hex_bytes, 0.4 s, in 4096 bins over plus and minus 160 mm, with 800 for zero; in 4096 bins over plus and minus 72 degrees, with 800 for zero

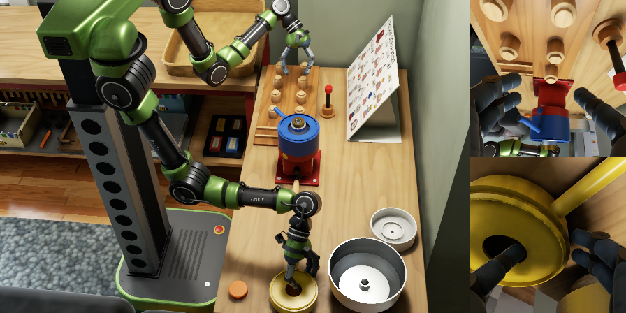R 79 1412 867, 14 96 -23, 69 8 72, 49, tips 0 -34 145, 12 32 147, -12 33 147. L 122 1278 1667, -9 81 -58, 99 -1 -16, 55, tips 0 37 146, 12 -36 146, -12 -36 147. Base. Camera 2190, -6 72 70, 100 9 0

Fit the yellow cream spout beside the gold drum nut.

800800800800800800CCA8008937D880079F7EC80078E7EA8008008008008008008F2800800800800800800800800800800800800
